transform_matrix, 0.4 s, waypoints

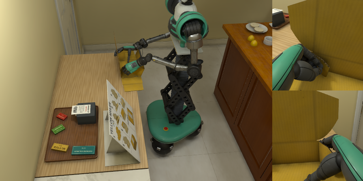R 454 -86 917, 50 59 -63, 87 -30 40, 96, tips 18 -13 123, 20 102 125, 4 106 126, -13 107 122, -28 105 102. L 440 93 937, 41 -53 -75, -82 -57 -5, 0, tips 14 -43 123, 21 -51 125, 4 -49 125, -12 -51 122, -28 -53 109. Base. Camera 501 1681 2126, -7 -75 -66, -100 9 0
right matrix: -0.046 0.866 0.498 0.454 0.748 -0.300 0.592 -0.086 0.662 0.400 -0.634 0.917; gripper: 0.096; thumb: 0.018 -0.013 0.123; index: 0.020 0.102 0.125; middle: 0.004 0.106 0.126; ring: -0.013 0.107 0.122; little: -0.028 0.105 0.102
left matrix: 0.402 -0.819 0.409 0.440 -0.629 -0.572 -0.527 0.093 0.665 -0.046 -0.745 0.937; gripper: 0.000; thumb: 0.014 -0.043 0.123; index: 0.021 -0.051 0.125; middle: 0.004 -0.049 0.125; ring: -0.012 -0.051 0.122; little: -0.028 -0.053 0.109
base: 0.000 0.000 0.000

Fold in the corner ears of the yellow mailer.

right matrix: -0.061 0.858 0.510 0.453 0.769 -0.286 0.572 -0.084 0.637 0.427 -0.642 0.901; thumb: -0.005 -0.018 0.117; index: 0.022 0.105 0.124; middle: 0.004 0.105 0.126; little: -0.028 0.104 0.102
left matrix: 0.405 -0.819 0.406 0.442 -0.629 -0.572 -0.526 0.094 0.663 -0.043 -0.747 0.934; thumb: 0.017 -0.054 0.119; index: 0.020 -0.043 0.123; middle: 0.004 -0.046 0.124; ring: -0.012 -0.052 0.122
